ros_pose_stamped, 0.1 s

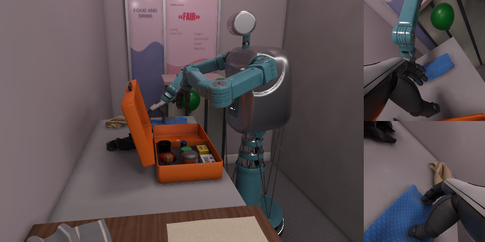R 554 -160 820, 0 0 -100, 100 -6 0, 62, tips 15 8 125, 21 85 125, 4 85 125. L 415 23 952, 0 0 -100, -34 94 0, 55, tips 15 -12 125, 21 -82 126, 4 -82 126. Base. Camera 620 1407 1340, -13 -94 -31, -99 14 0
right_pose: {position: {x: 0.5538, y: -0.1598, z: 0.8202}, orientation: {x: -0.727, y: -0.687, z: -0.002, w: 0.000}}
right_gripper: {position: 0.0615}
right_thumb: {thumb_x: 0.0147, thumb_y: 0.0085, thumb_z: 0.1246}
right_index: {index_x: 0.0212, index_y: 0.0849, index_z: 0.1253}
right_middle: {middle_x: 0.0042, middle_y: 0.0851, middle_z: 0.1253}
left_pose: {position: {x: 0.4148, y: 0.0226, z: 0.9522}, orientation: {x: -0.171, y: 0.985, z: -0.002, w: 0.002}}
left_gripper: {position: 0.0550}
left_thumb: {thumb_x: 0.0151, thumb_y: -0.0119, thumb_z: 0.1247}
left_index: {index_x: 0.0212, index_y: -0.0818, index_z: 0.1255}
left_middle: {middle_x: 0.0044, middle_y: -0.0821, middle_z: 0.1257}
base: {forward: 0.0000, left: 0.0000, turn_left: 0.000}

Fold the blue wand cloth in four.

right_pose: {position: {x: 0.5538, y: -0.1598, z: 0.8177}, orientation: {x: -0.727, y: -0.687, z: -0.002, w: 0.000}}
right_gripper: {position: 0.0619}
right_thumb: {thumb_x: 0.0148, thumb_y: 0.0082, thumb_z: 0.1246}
right_index: {index_x: 0.0212, index_y: 0.0851, index_z: 0.1253}
right_middle: {middle_x: 0.0042, middle_y: 0.0850, middle_z: 0.1253}
left_gripper: {position: 0.0545}
left_thumb: {thumb_x: 0.0152, thumb_y: -0.0114, thumb_z: 0.1243}
left_index: {index_x: 0.0214, index_y: -0.0817, index_z: 0.1256}
left_middle: {middle_x: 0.0042, middle_y: -0.0823, middle_z: 0.1258}
base: {forward: 0.0000, left: 0.0003, turn_left: 0.000}
